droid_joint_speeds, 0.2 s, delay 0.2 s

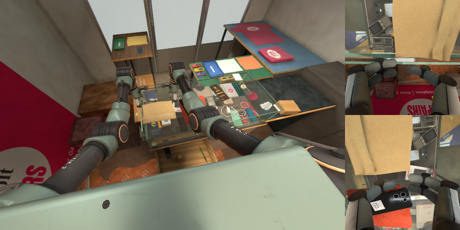R joints 45 -11 51 -3 -97 8, 628 -113 378, -1 8 -100, 100 0 -1, 22, tips 0 -20 129, 12 19 130, -12 19 130. L joints 46 -12 51 -4 -97 8, 629 110 378, 0 -8 -100, -100 0 0, 22, tips 0 20 129, 12 -19 131, -12 -19 130. Torso joints 928. Base. Camera 118 -13 998, 51 -10 -85, -19 -98 0

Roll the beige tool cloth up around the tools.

[-0.02, 0.00, 0.03, 0.00, -0.02, 0.00, 0.82, 0.000, 0.000, 0.000, 0.000, 0.000, 0.000, 0.000, 0.000, 0.000, -0.02, 0.00, 0.03, -0.01, -0.01, 0.00, 0.82, 0.000, 0.000, 0.000, 0.000, 0.000, 0.000, 0.000, 0.000, 0.000, 0.000, 0.002, 0.000, 0.00]
